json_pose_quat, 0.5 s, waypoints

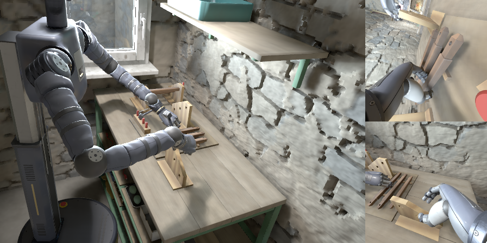R 544 -129 171, -18 51 -84, 94 33 0, 36, tips 15 21 124, 23 72 126, 6 72 125, -10 40 66, -21 39 60. L 562 190 40, 59 9 -81, -37 91 -17, 26, tips 15 -26 125, 24 -67 126, 6 -67 125, -10 -40 66, -21 -39 60. Base. Camera 368 -1132 907, 14 85 -51, 99 -10 12
{"right": {"position": [0.544, -0.129, 0.171], "rotation": [0.230, -0.555, -0.782, -0.165], "gripper": 0.036, "thumb": [0.015, 0.021, 0.124], "index": [0.023, 0.072, 0.126], "middle": [0.006, 0.072, 0.125], "ring": [-0.010, 0.040, 0.066], "little": [-0.021, 0.039, 0.060]}, "left": {"position": [0.562, 0.190, 0.040], "rotation": [0.311, -0.208, 0.927, -0.021], "gripper": 0.026, "thumb": [0.015, -0.026, 0.125], "index": [0.024, -0.067, 0.126], "middle": [0.006, -0.067, 0.125], "ring": [-0.010, -0.040, 0.066], "little": [-0.021, -0.039, 0.060]}, "base": [0.000, 0.000, 0.000]}

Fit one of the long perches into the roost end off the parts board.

{"right": {"position": [0.535, -0.104, 0.130], "rotation": [0.233, -0.552, -0.783, -0.166], "thumb": [0.015, 0.022, 0.124], "index": [0.023, 0.071, 0.126], "middle": [0.006, 0.071, 0.125]}, "left": {"gripper": 0.005, "thumb": [0.015, -0.033, 0.124], "index": [0.024, -0.061, 0.125], "middle": [0.006, -0.062, 0.125]}}
